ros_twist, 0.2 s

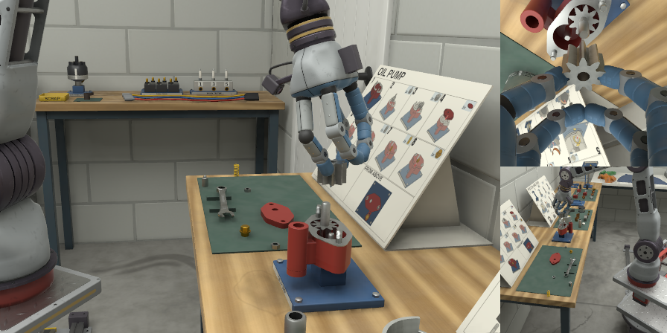R 419 -551 179, -5 -36 -93, 99 -16 1, 24, tips 19 -20 146, 18 20 147, -18 7 142, -18 -5 142. Camera -215 -723 343, 87 42 -26, 44 -90 2

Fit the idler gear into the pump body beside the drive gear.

twist: {linear: {x: -0.077, y: -0.035, z: -0.163}, angular: {x: 0.00, y: -0.03, z: -0.02}}
gripper: {position: 0.009}
thumb: {thumb_x: 0.000, thumb_y: 0.000, thumb_z: 0.000}
index: {index_x: 0.000, index_y: 0.000, index_z: 0.000}
middle: {middle_x: 0.000, middle_y: 0.005, middle_z: 0.000}
ring: {ring_x: 0.000, ring_y: -0.005, ring_z: 0.005}
